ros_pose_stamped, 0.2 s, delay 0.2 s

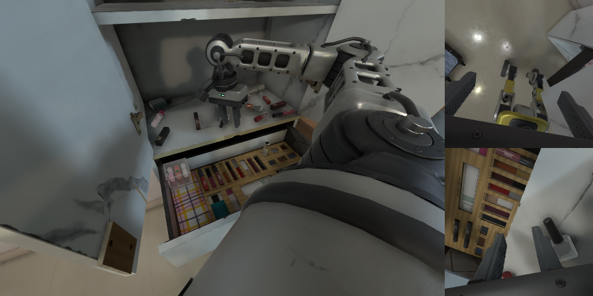R 344 -408 1010, -14 -9 -99, 98 11 -15, 35. L 385 165 1270, 0 -2 -100, 9 -100 2, 110. Base. Head -50 45. Camera 92 -62 1313, 45 -54 -71, -77 -64 0
right_pose: {position: {x: 0.3437, y: -0.4085, z: 1.0096}, orientation: {x: -0.663, y: -0.744, z: 0.080, w: 0.022}}
right_gripper: {position: 0.0353}
left_pose: {position: {x: 0.3853, y: 0.1651, z: 1.2700}, orientation: {x: 0.999, y: 0.043, z: -0.001, w: 0.009}}
left_gripper: {position: 0.1100}
base: {forward: 0.0000, left: 0.0000, turn_left: 0.000}
head: {pan: -0.874, tilt: 0.785}

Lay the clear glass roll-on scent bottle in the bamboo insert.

right_pose: {position: {x: 0.4512, y: -0.3587, z: 1.0130}, orientation: {x: -0.563, y: -0.825, z: 0.009, w: 0.038}}
left_pose: {position: {x: 0.3852, y: 0.1652, z: 1.2700}, orientation: {x: 0.999, y: 0.043, z: -0.001, w: 0.010}}
base: {forward: -0.0001, left: 0.0000, turn_left: 0.000}
head: {pan: -0.872, tilt: 0.785}
